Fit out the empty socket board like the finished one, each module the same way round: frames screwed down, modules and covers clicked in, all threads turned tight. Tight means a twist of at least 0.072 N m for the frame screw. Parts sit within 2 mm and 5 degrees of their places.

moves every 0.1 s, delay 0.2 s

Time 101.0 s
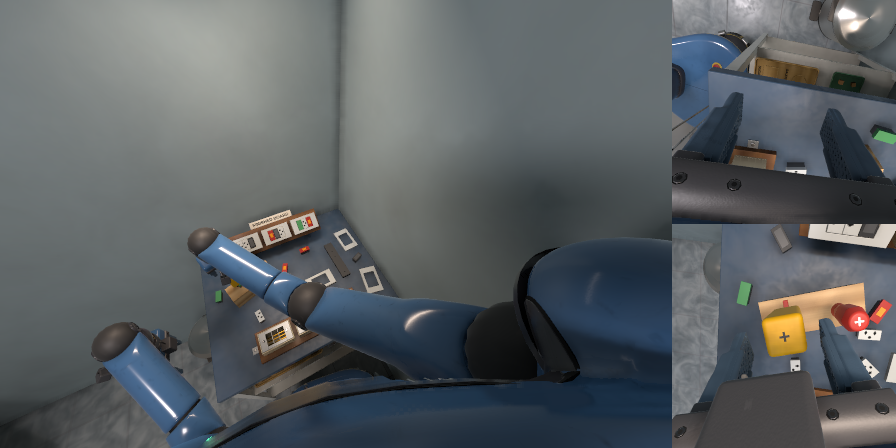C551 R403672344478595522572501570064e486620291 L381691277500600500456500590072e442654229

hold
hold
hold
R500513499
R500526499
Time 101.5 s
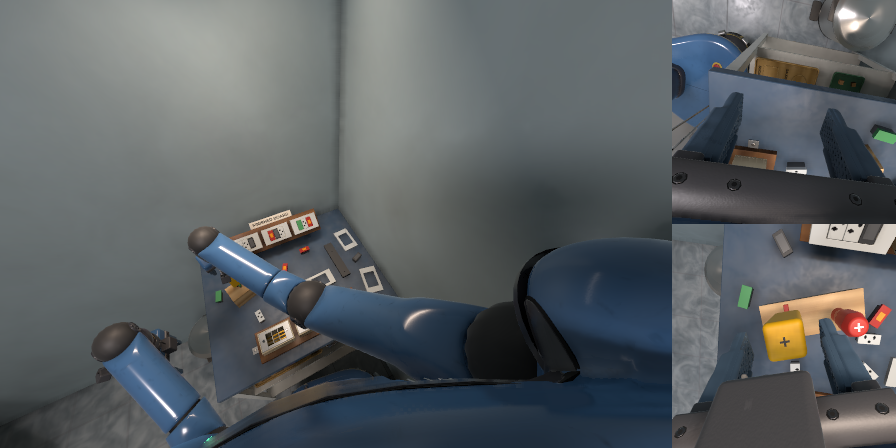C551 R402672344477595523571501570064e485620292 L381691277500600500456500590072e441654229

R500534499
R499536499
R500532499
R500524499
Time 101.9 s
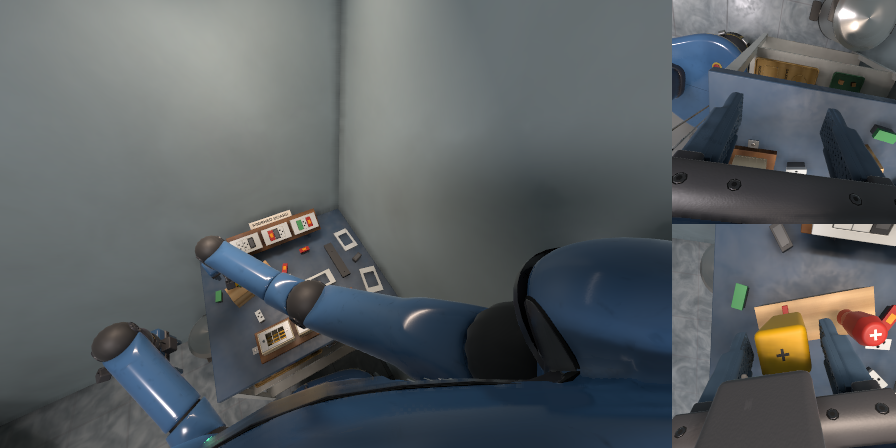C551 R402686344477595523571500570064e484618292 L381691277500600500456500590072e441654229

R500514499
hold
hold
R501499500501500500460
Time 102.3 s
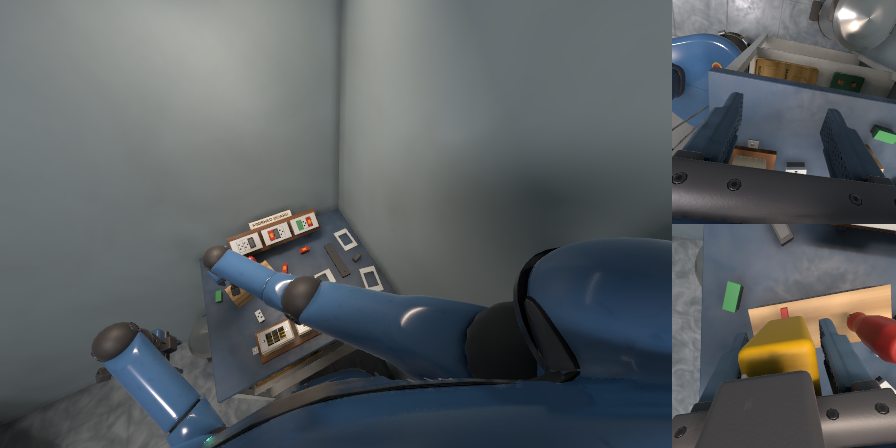C551 R402693344477595523571501570064e483616293 L381691277500600500456500590072e441654229

R500500500501500500460
R500500500500500500460
hold
hold
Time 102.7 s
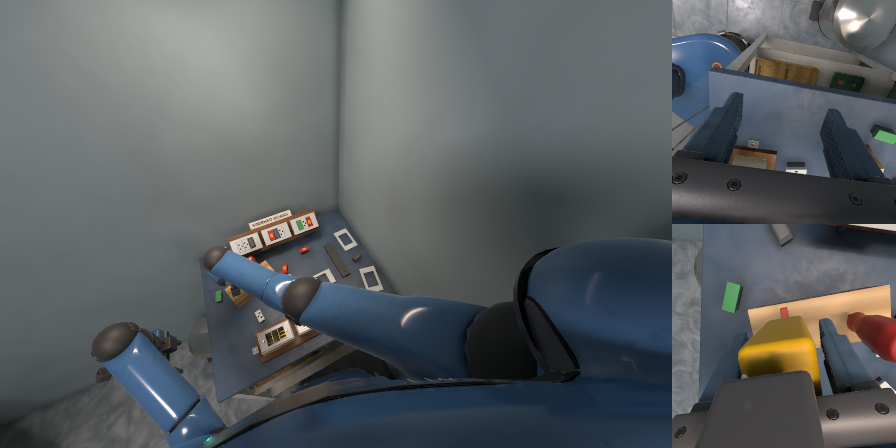C551 R402693344477594523571500570064e483617293 L381691277500600500456500590072e441654229

R500500500500500500460
R500500500500500500490
R500500500500500500490
R500500500500500500490
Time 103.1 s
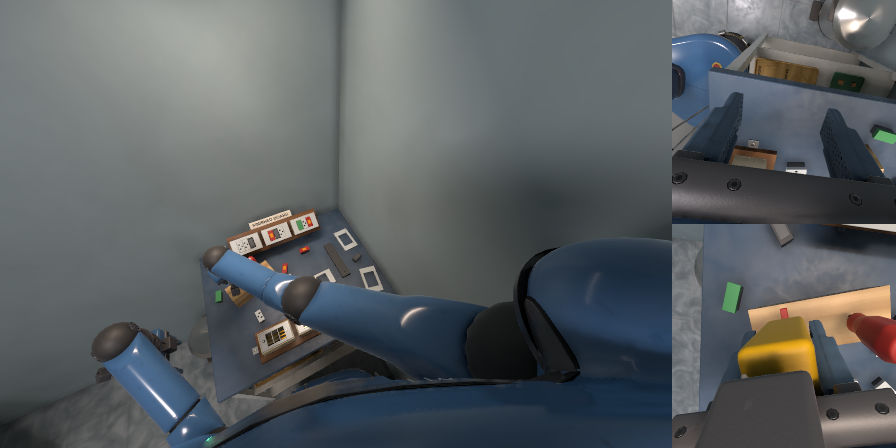C551 R402693344477595523571500570046e483616293 L381691277500600500456500590072e441654229

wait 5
R500489500
R500477500
R500464500
R501457499
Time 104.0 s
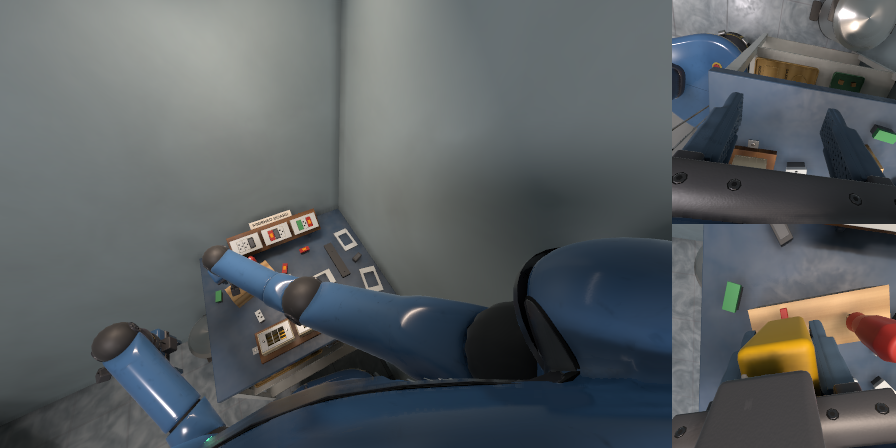C551 R402690344477595523571500570046e484618292 L381691277500600500456500590072e442654229

R503461495500499500500 L501499499
R506471490500496500500
R513485481500489500500
R519495471500482500500
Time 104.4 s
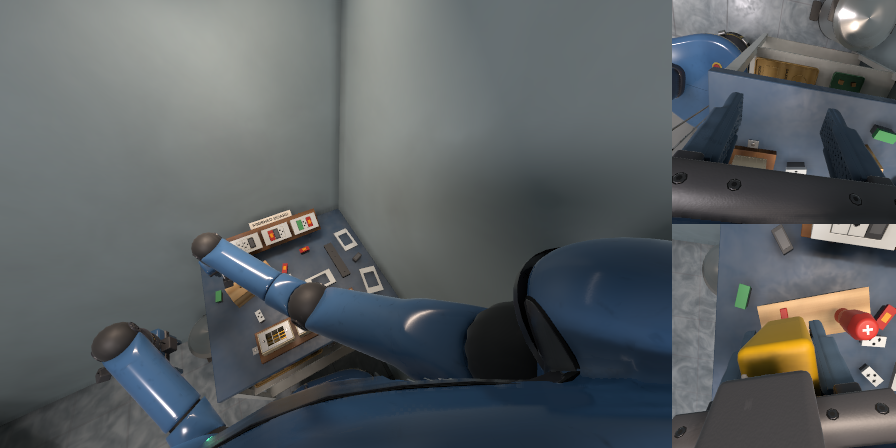C551 R403674343477595523570500571046e487623290 L381691277500600500456500590072e441654229

R524502463500478500500
R527504460500476500500
R528505459500476500500
R528505458500476500500
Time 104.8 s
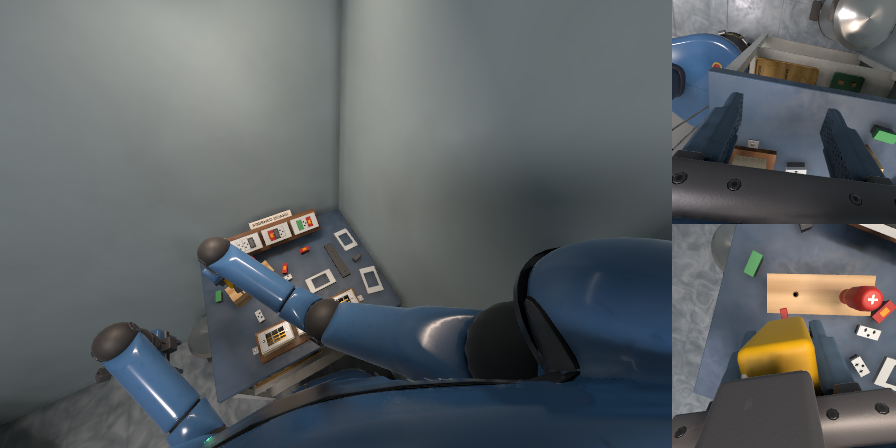C551 R412673329471595515548500588046e499636282 L381691277500600500456500590072e442654229

R528505458500475500500
R527505459500476500500
R526505460500477500500
R525504463499479500500
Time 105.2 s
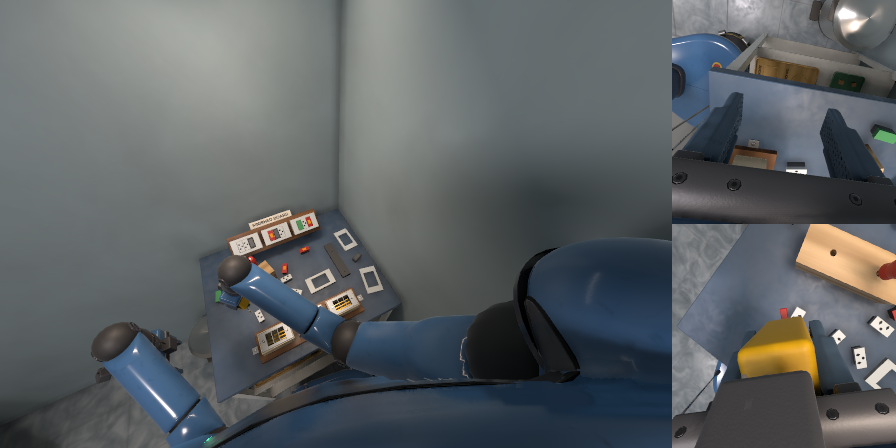C551 R422675313468594506517500598046e510643276 L381691277500600500456500590072e441654229

R520503472499483500500
R513502481500489500500
R506501490500494500500
R502500496500497500500
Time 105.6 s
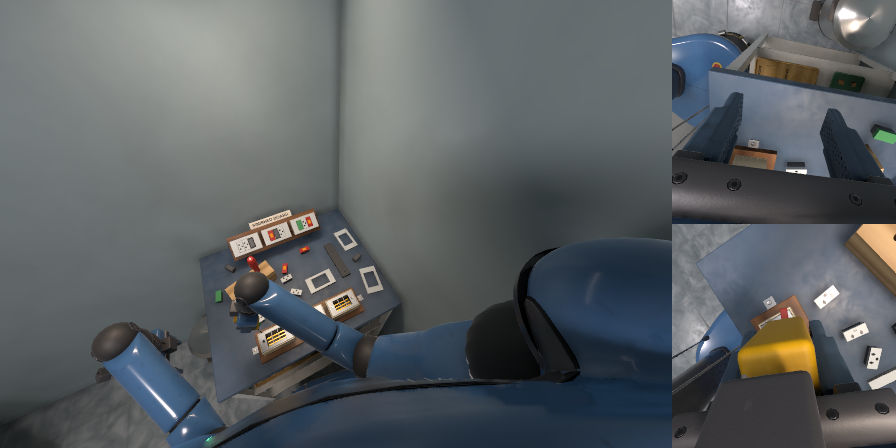C551 R433677297467594495485500599046e521649269 L381691277500600500456500590072e441654229

hold
R500499499
hold
hold
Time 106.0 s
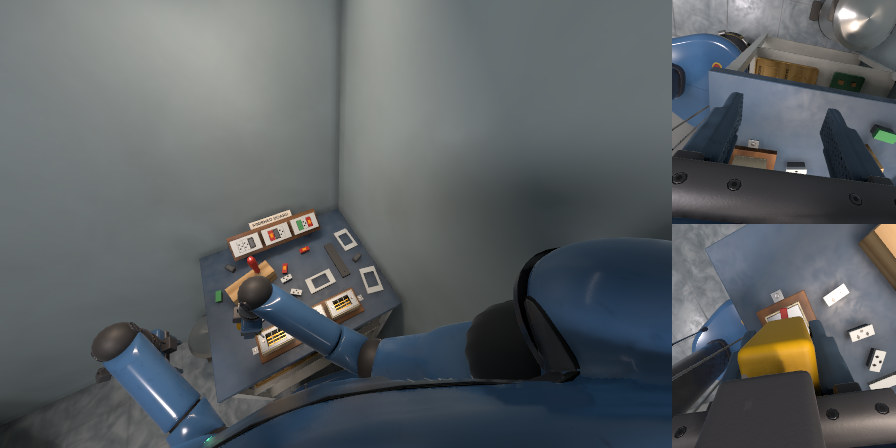C551 R435677295468594494481500598046e522649268 L381691277500600500456500590072e442654229

R497500496
R495501492
R496501494
R498502498
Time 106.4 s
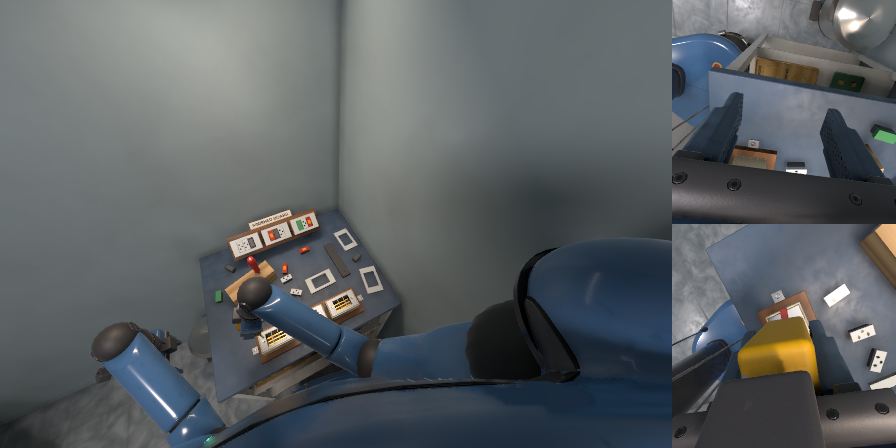C551 R433678294468594494481500598046e521649268 L381691277500600500456500590072e441654229

R500503500
R501504500
R501506500
R501507500
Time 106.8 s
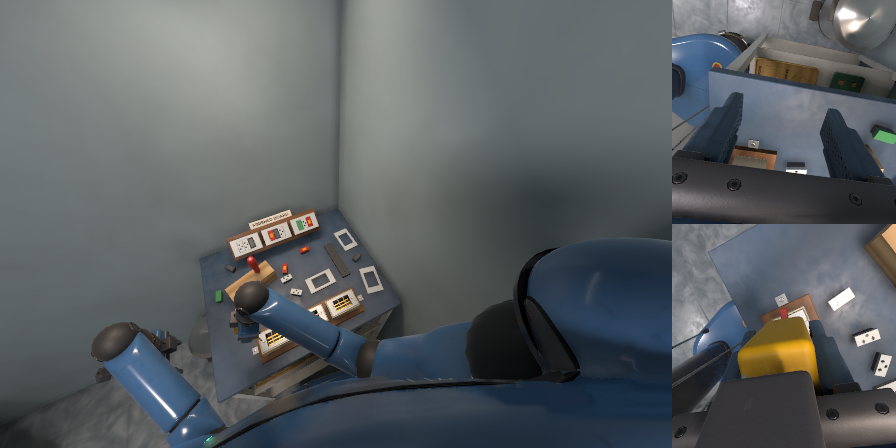C551 R433679293468594494481500598046e522649268 L381691277500600500456500590072e442654229

R501510500
R500512500
hold
hold
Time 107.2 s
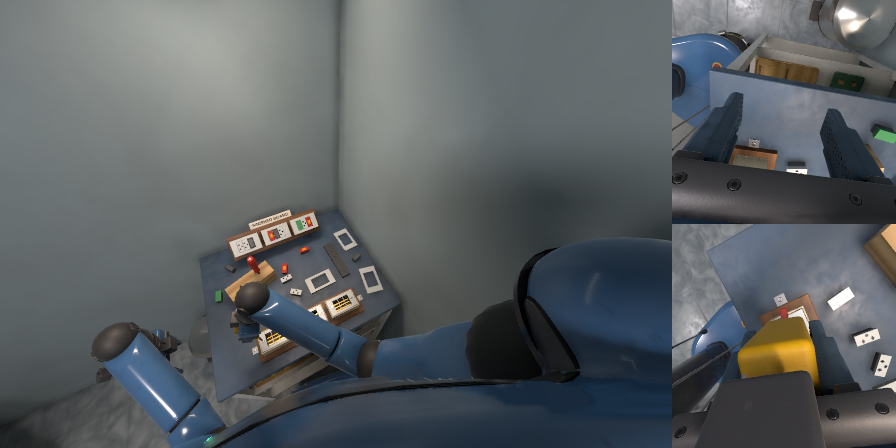C551 R432680294468595495481499598046e521649268 L381691277500600500456500590072e441654229

R497512499
hold
hold
R501513501
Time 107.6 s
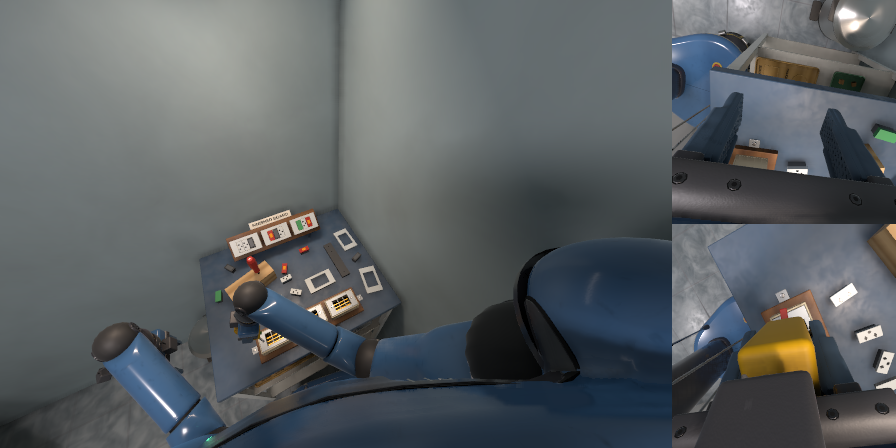C551 R432680293469595492481501598046e520649269 L381691277500600500456500590072e441654229

hold
hold
hold
hold
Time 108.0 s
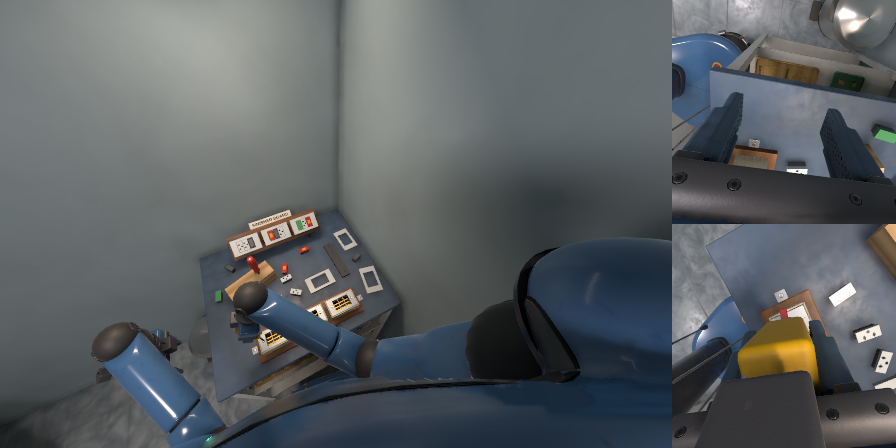C551 R432680293469595492481501598046e521649269 L381690277500600500456500590072e440654229

hold
R497512499
hold
hold
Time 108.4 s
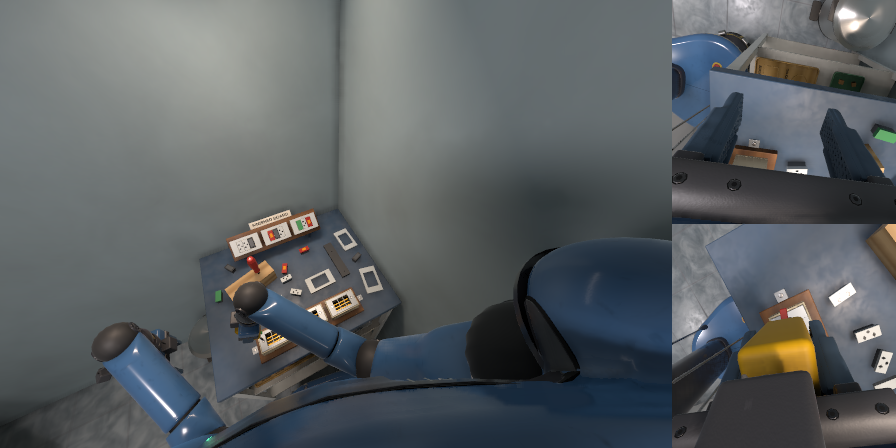C551 R432680293469595492481501598046e521649269 L381691277500600500456500590072e441654229

hold
hold
hold
R500512501
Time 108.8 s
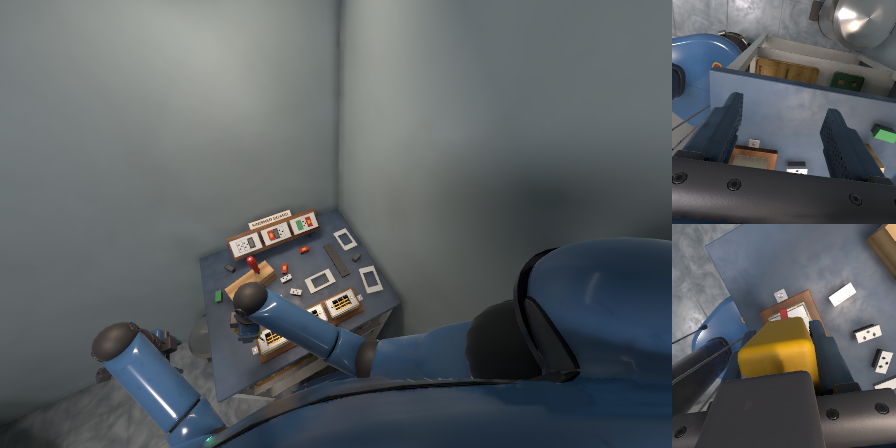C551 R432680293469595493481501598046e521649269 L381690277500600500456500590072e441654229

hold
hold
hold
hold
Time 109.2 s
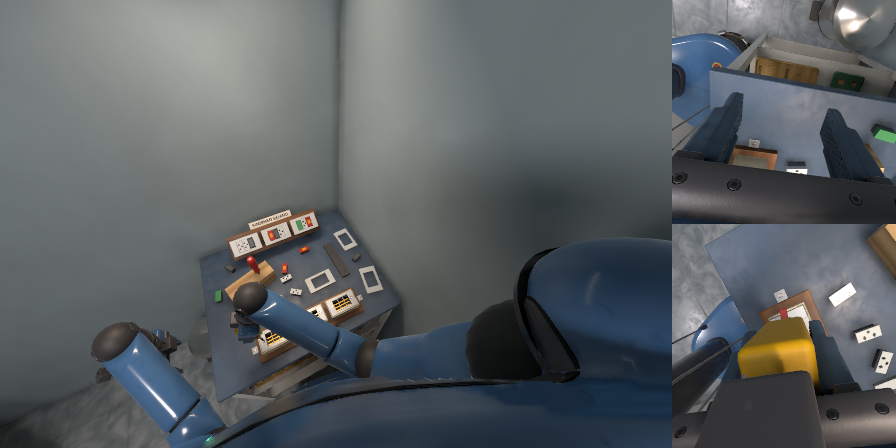C551 R432681293469595493481501598046e521649269 L381690277500600500456500590072e441654229

hold
hold
hold
hold
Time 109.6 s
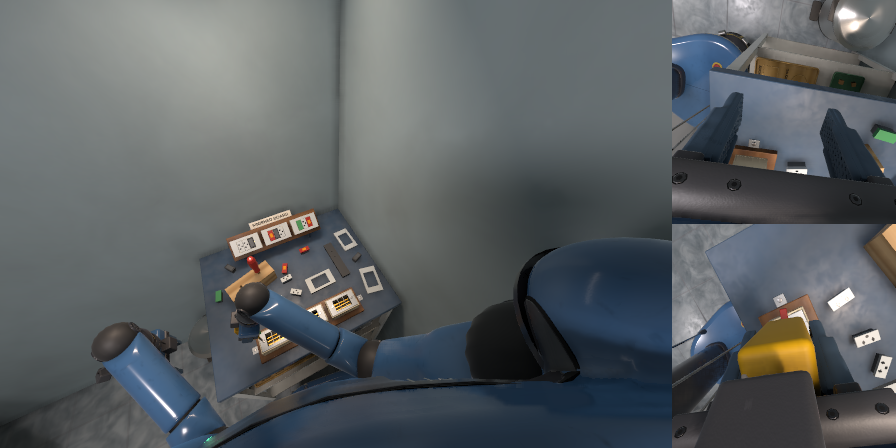C551 R432681294467594495481499598046e521650268 L381691277500600500456500590072e441654229

hold
hold
hold
hold
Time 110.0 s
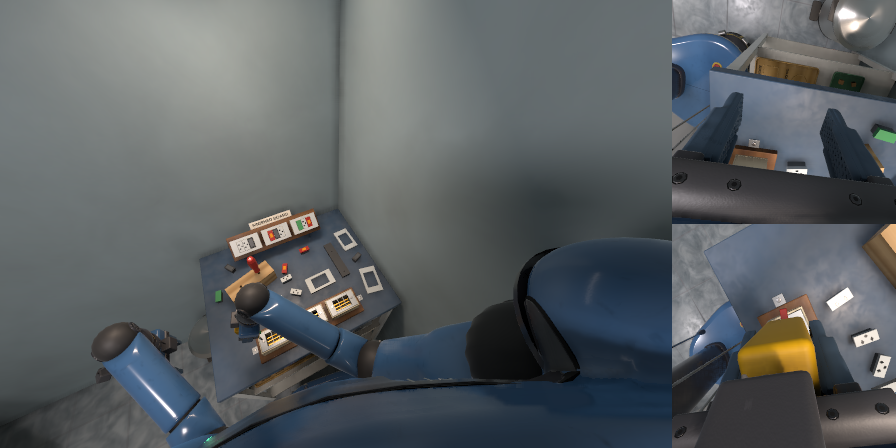C551 R432681294467594495481498598046e521650268 L381690277500600500456500590072e441654229

hold
hold
hold
hold
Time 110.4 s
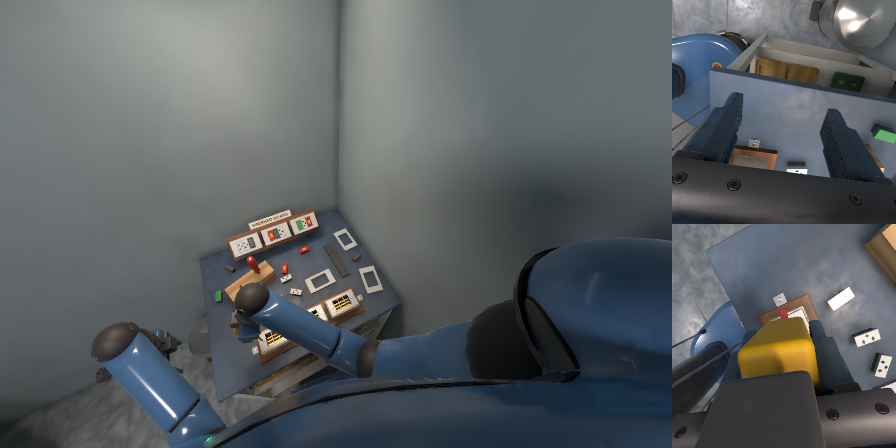C551 R432681294467594494481499598046e521650268 L381690277500600500456500590072e441654229

hold
hold
hold
hold
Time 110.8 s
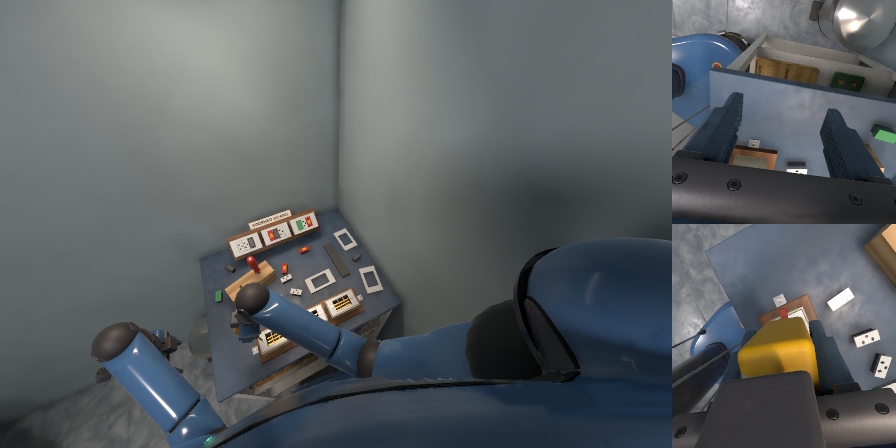C551 R432681294467594495481499598046e521650268 L381691277500600500456500590072e441654229

hold
hold
hold
hold
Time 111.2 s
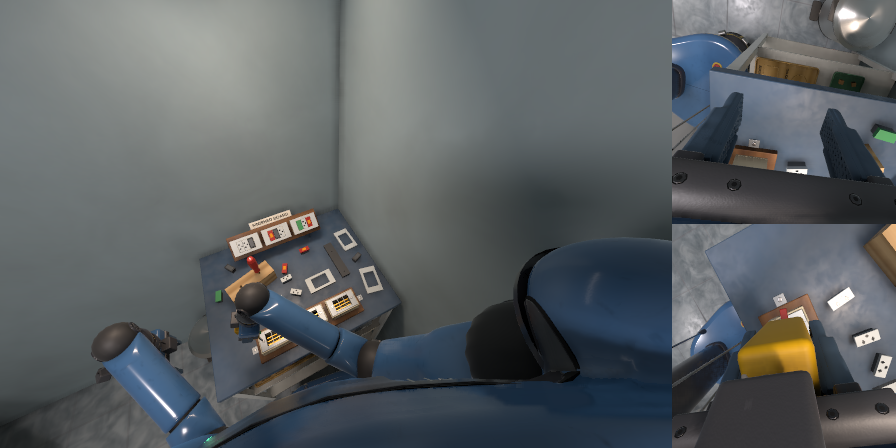C551 R432681294467594495481499598046e521650268 L381690277500600500456500590072e441654229

hold
hold
hold
hold
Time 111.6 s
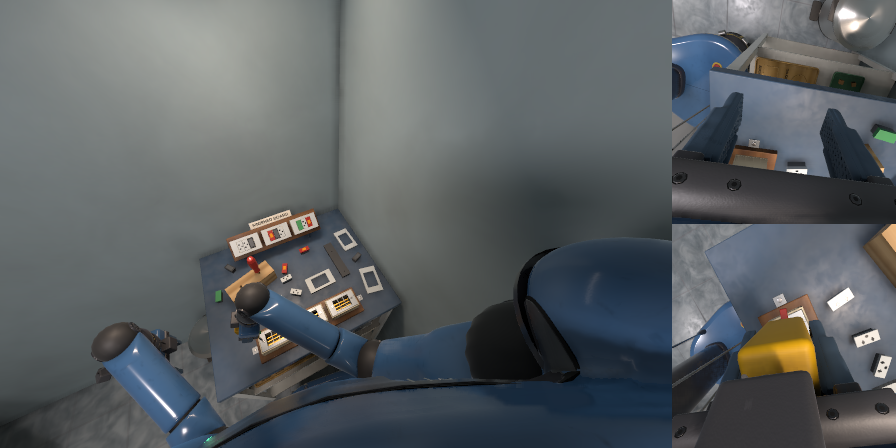C551 R432681294467594495481499598046e521650268 L381690277500600500456500590072e441654229

hold
hold
hold
hold
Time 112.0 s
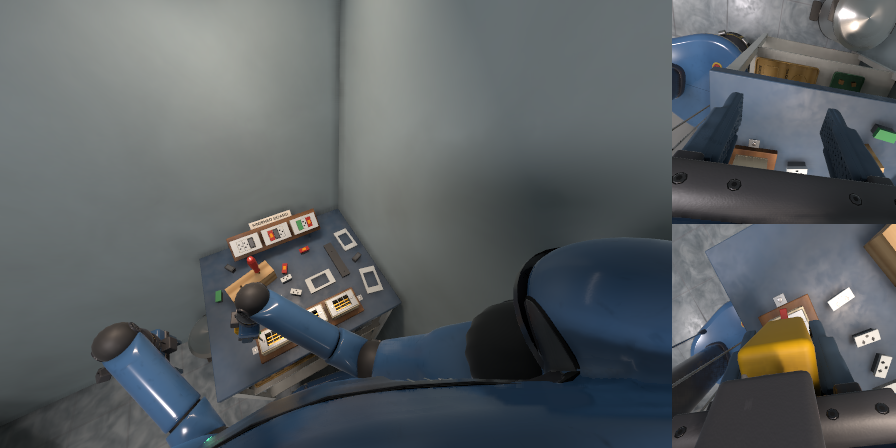C551 R432681294467594495481499598046e521650268 L381690277500600500456500590072e441654229

hold
hold
hold
hold
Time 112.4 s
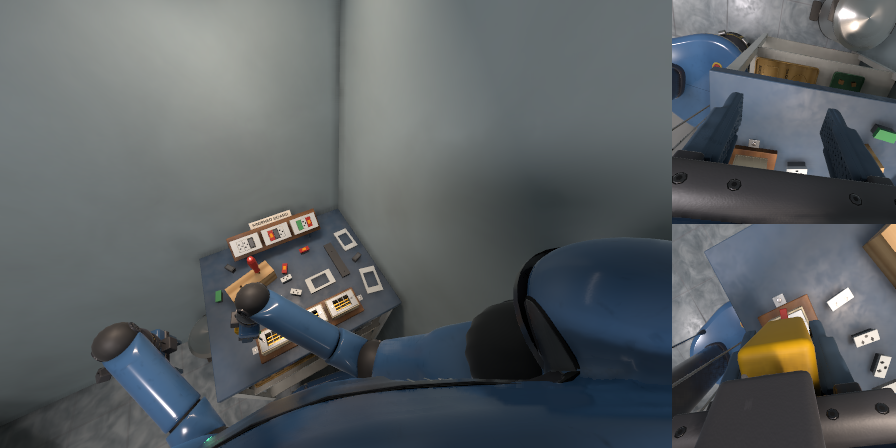C551 R432681294467594495481499598046e521650268 L381690277500600500456500590072e441654229

hold
hold
hold
hold
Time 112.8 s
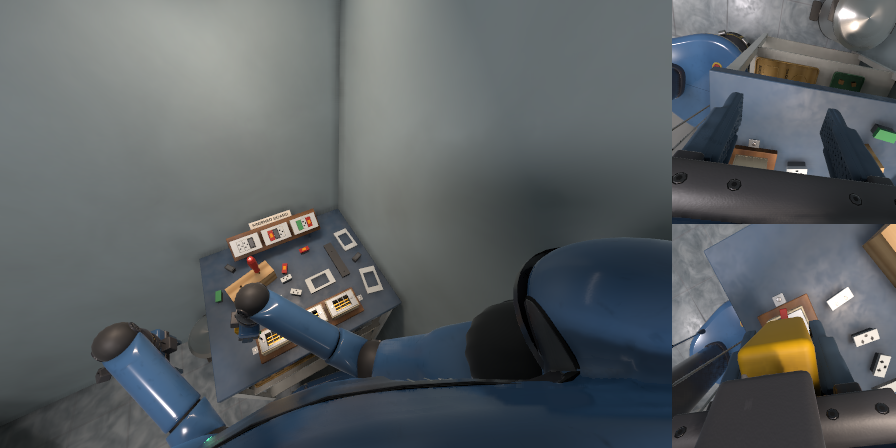C551 R432681294468594495481499598046e521650268 L381690277500600500456500590072e441654229

hold
hold
hold
hold
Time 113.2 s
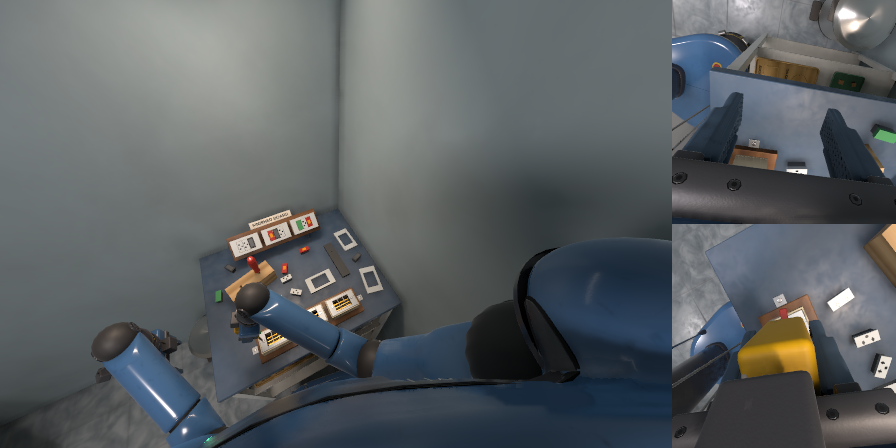C551 R432681294467594495481499598046e521650268 L381691277500600500456500590072e441654229

hold
hold
hold
hold
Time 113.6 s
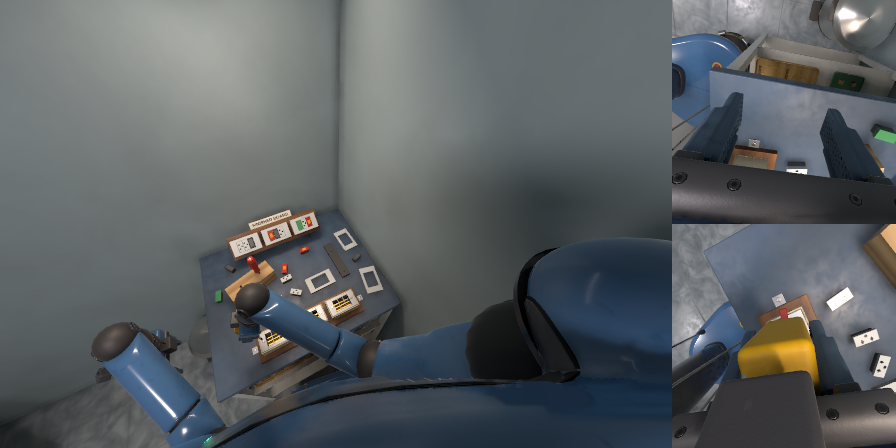C551 R432681294468594495481498598046e521650268 L381690277500600500456500590072e441654229

hold
hold
hold
hold
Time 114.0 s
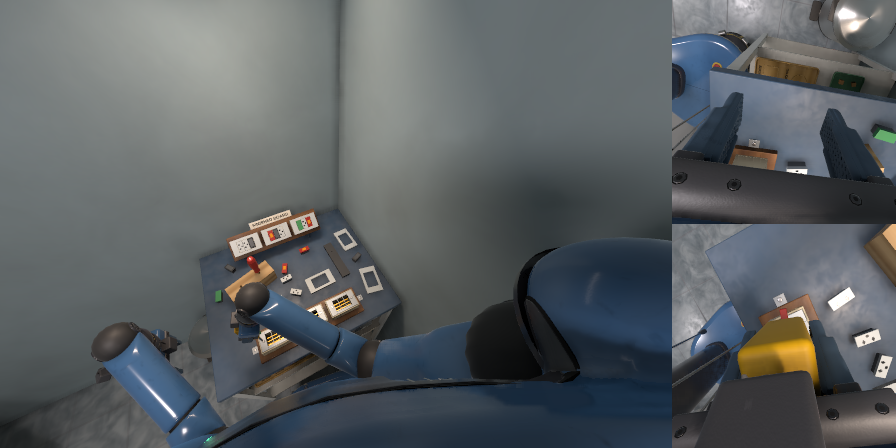C551 R432681294467594494481499598046e521650268 L381690277500600500456500590072e441654229

hold
hold
hold
hold
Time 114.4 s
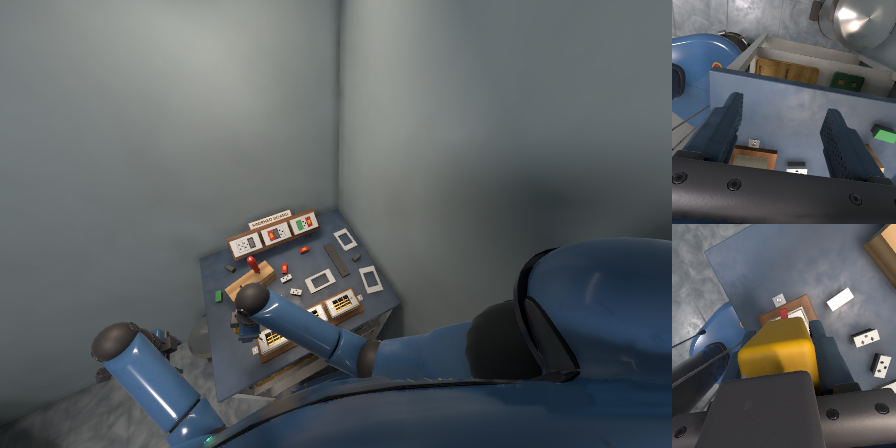C551 R432681294467594495481498598046e521650268 L381690277500600500456500590072e441654229

hold
hold
hold
hold
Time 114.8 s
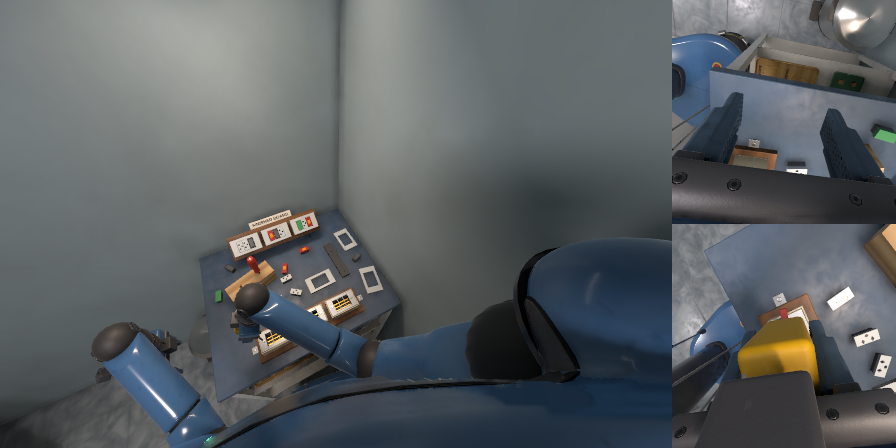C551 R432681294468594495481499598046e521650268 L381690277500600500456500590072e441654229

hold
hold
hold
R501504498498496499500
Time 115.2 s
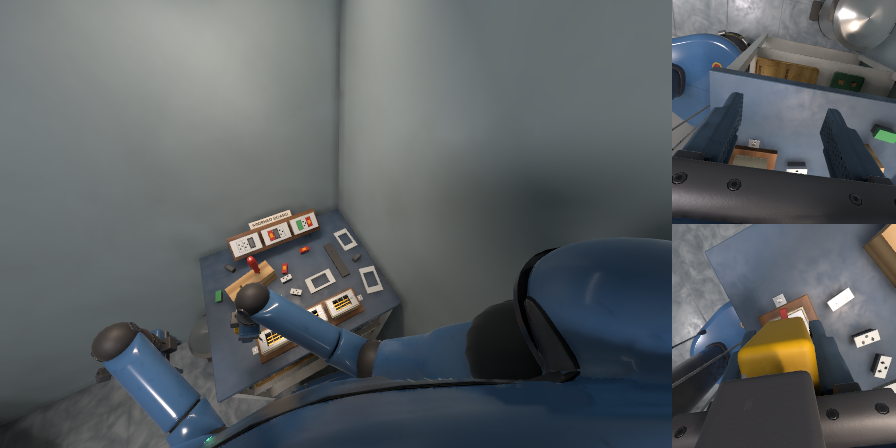C551 R432681294467594495481499598046e521650268 L381690277500600500456500590072e441654229

R501498498498493499500
R500493499499495499500
R500490501500499500500
R502492503500503500500
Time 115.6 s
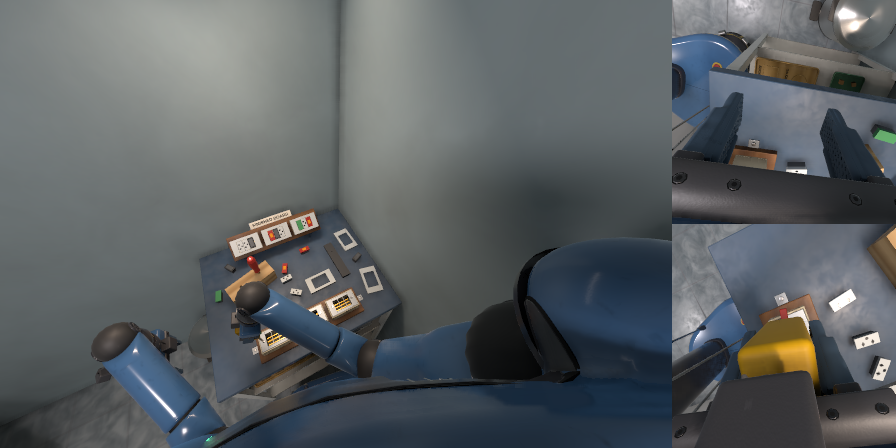C551 R433680293469595491475500597046e521649268 L381691277500600500456500590072e442654229

R503494506500506500500
R502496505500505501500
hold
hold
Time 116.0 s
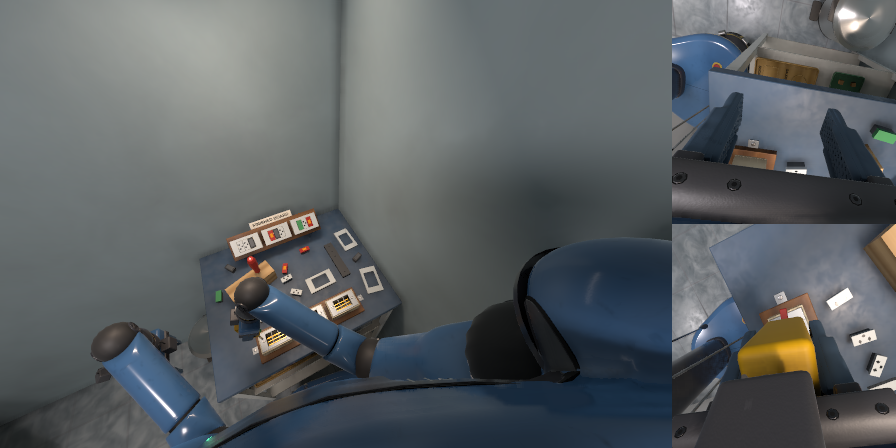C551 R433677294468595493479500598046e521649269 L381690277500600500456500590072e441654229

hold
R500499500
hold
R500499499
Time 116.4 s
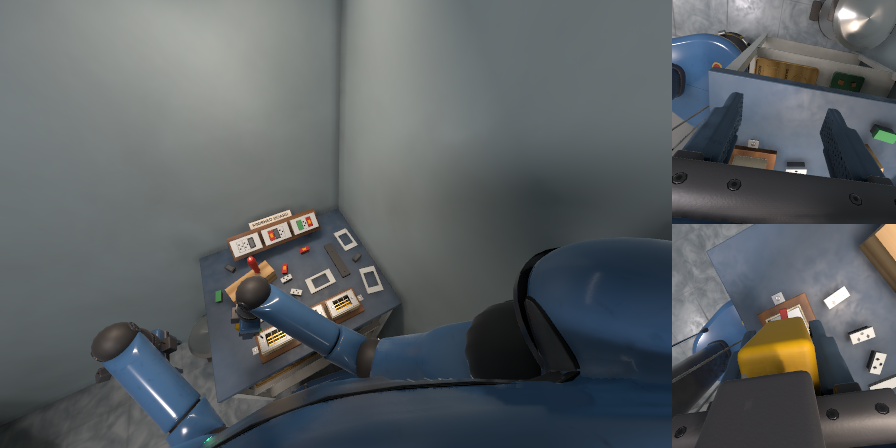C551 R433677295468594493481500598046e521649269 L381691277500600500456500590072e442654229

R499501496
R499502493
R499502494500500499500
R500502498
R500503500
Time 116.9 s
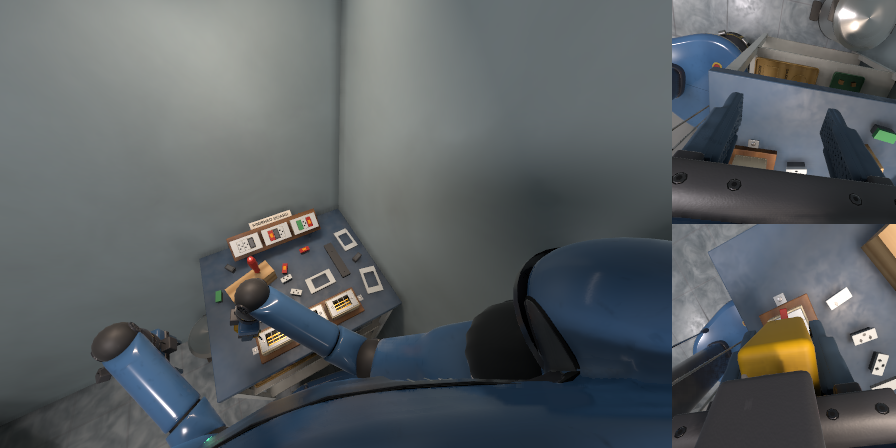C551 R433678293468594493481500598046e521649268 L381691277500600500456500590072e441654229

R501505500
R501506500
R500506500
R500505500
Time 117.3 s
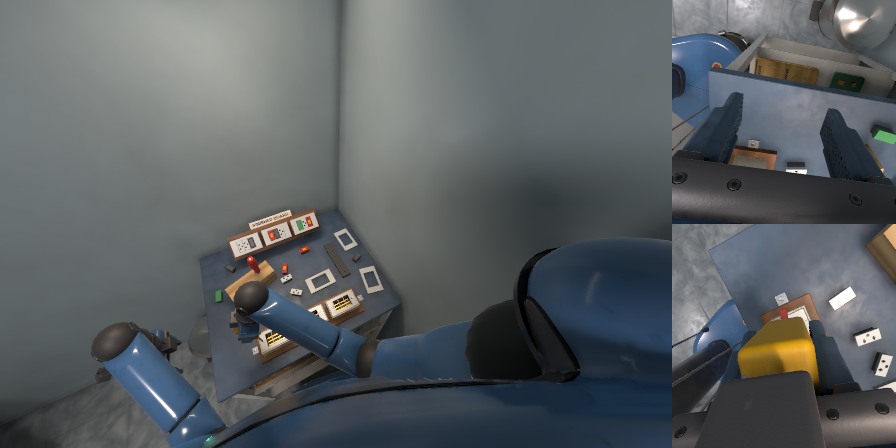C551 R433680293469595493481500598046e522649268 L381691277500600500456500590072e442654229

R499506499
R499507500
hold
R499506500500501501500
